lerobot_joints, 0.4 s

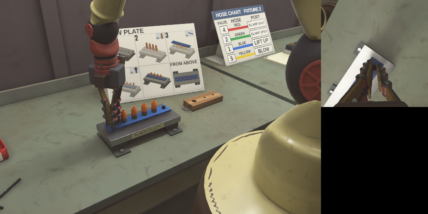R joints 12 22 38 89 0 31 -119, 575 -112 947, 0 0 -100, 95 30 0, 9. Torso joints 338. Base. Camera 34 384 1392, 51 -71 -49, -81 -58 0
{"j1.pos": 11.6, "j2.pos": 21.6, "j3.pos": 37.6, "j4.pos": 88.9, "j5.pos": -0.3, "j6.pos": 31.3, "j7.pos": -118.6, "grip.pos": 7, "t1.pos": 338.4, "forward.pos": 0.0, "left.pos": 0.0, "turn_left.pos": 0.0}

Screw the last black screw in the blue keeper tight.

{"j1.pos": 11.7, "j2.pos": 21.6, "j3.pos": 37.6, "j4.pos": 88.8, "j5.pos": 0.1, "j6.pos": 31.6, "j7.pos": -63.3, "grip.pos": 0, "t1.pos": 338.5, "forward.pos": 0.0, "left.pos": 0.0, "turn_left.pos": 0.0}
